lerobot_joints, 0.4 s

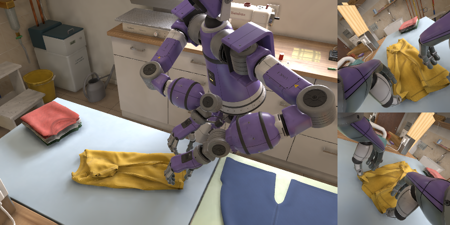R joints 81 -19 -102 97 -153 112 -59, 299 210 53, 7 6 -100, 98 -16 6, 32, tips 15 23 124, 21 70 125, 4 70 125, -12 71 121. L joints 88 95 -101 124 66 -22 14, 367 317 55, 3 -9 -100, -90 42 -6, 31, tips 15 -23 125, 21 -70 125, 4 -70 125, -13 -71 121. Torso joints 479. Base. Camera 694 895 850, -35 -71 -61, -90 44 0
{"right_j1.pos": 80.7, "right_j2.pos": -18.9, "right_j3.pos": -101.8, "right_j4.pos": 97.1, "right_j5.pos": -153.5, "right_j6.pos": 112.4, "right_j7.pos": -58.9, "right_grip.pos": 33, "right_thumb_x.pos": 15.0, "right_thumb_y.pos": 23.5, "right_thumb_z.pos": 124.4, "right_index_x.pos": 21.0, "right_index_y.pos": 70.2, "right_index_z.pos": 125.2, "right_middle_x.pos": 3.7, "right_middle_y.pos": 69.9, "right_middle_z.pos": 124.9, "right_ring_x.pos": -12.2, "right_ring_y.pos": 71.0, "right_ring_z.pos": 121.4, "left_j1.pos": 88.5, "left_j2.pos": 94.5, "left_j3.pos": -101.0, "left_j4.pos": 123.6, "left_j5.pos": 66.3, "left_j6.pos": -22.2, "left_j7.pos": 14.0, "left_grip.pos": 33, "left_thumb_x.pos": 15.3, "left_thumb_y.pos": -23.3, "left_thumb_z.pos": 124.6, "left_index_x.pos": 21.0, "left_index_y.pos": -69.7, "left_index_z.pos": 125.0, "left_middle_x.pos": 3.9, "left_middle_y.pos": -69.8, "left_middle_z.pos": 125.0, "left_ring_x.pos": -12.9, "left_ring_y.pos": -71.1, "left_ring_z.pos": 121.1, "t1.pos": 479.2, "forward.pos": 0.0, "left.pos": 0.0, "turn_left.pos": 0.0}

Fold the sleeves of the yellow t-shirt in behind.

{"right_j1.pos": 79.8, "right_j2.pos": -18.8, "right_j3.pos": -102.3, "right_j4.pos": 97.0, "right_j5.pos": -154.5, "right_j6.pos": 112.2, "right_j7.pos": -58.9, "right_grip.pos": 33, "right_thumb_x.pos": 15.0, "right_thumb_y.pos": 23.1, "right_thumb_z.pos": 124.0, "right_index_x.pos": 21.0, "right_index_y.pos": 70.4, "right_index_z.pos": 125.5, "right_middle_x.pos": 3.6, "right_middle_y.pos": 70.0, "right_middle_z.pos": 125.0, "right_ring_x.pos": -12.2, "right_ring_y.pos": 70.4, "right_ring_z.pos": 121.5, "left_j1.pos": 88.0, "left_j2.pos": 94.3, "left_j3.pos": -101.6, "left_j4.pos": 123.2, "left_j5.pos": 65.2, "left_j6.pos": -21.3, "left_j7.pos": 14.6, "left_grip.pos": 33, "left_thumb_x.pos": 15.5, "left_thumb_y.pos": -23.0, "left_thumb_z.pos": 124.7, "left_index_x.pos": 21.0, "left_index_y.pos": -69.9, "left_index_z.pos": 125.0, "left_middle_x.pos": 3.9, "left_middle_y.pos": -70.0, "left_middle_z.pos": 125.1, "left_ring_x.pos": -13.0, "left_ring_y.pos": -71.0, "left_ring_z.pos": 121.1, "t1.pos": 479.0, "forward.pos": 0.0, "left.pos": -0.1, "turn_left.pos": 0.0}
